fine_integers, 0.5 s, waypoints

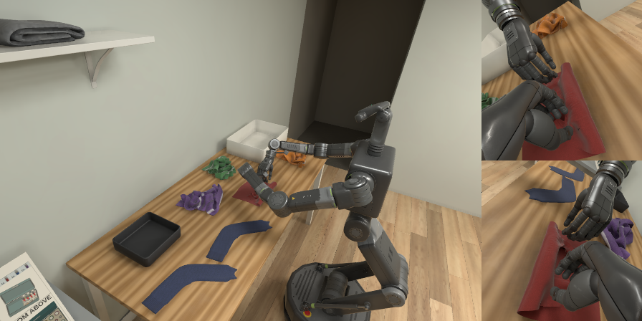R 535 -113 69, -16 2 -99, 18 98 -1, 21, tips 15 29 124, 21 64 125, 4 64 125, -12 65 121, -27 67 110. L 533 26 69, -17 -4 -99, -10 99 -2, 21, tips 15 -29 124, 21 -64 125, 4 -65 125, -12 -65 122, -28 -67 109. Base. Camera 20 1278 1052, 39 -77 -50, -88 -48 5
53509,-11341,6902,-2698,-29641,-89,2055,1534,2866,12426,2117,6398,12525,400,6445,12519,-1221,6463,12145,-2728,6662,10962,53333,2646,6907,1523,-29678,442,2060,1524,-2890,12431,2117,-6443,12490,410,-6458,12491,-1229,-6501,12179,-2785,-6673,10944,0,0,0

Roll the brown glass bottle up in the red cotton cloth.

53328,-12058,8950,-3839,-29758,54,3516,1526,2203,12432,2120,7193,12535,396,7142,12529,-1224,7236,12149,-2734,7424,10965,53159,3735,8946,1523,-29677,443,3496,1518,-2229,12436,2118,-7171,12513,407,-7185,12514,-1232,-7226,12183,-2792,-7433,10947,-7,-9,2
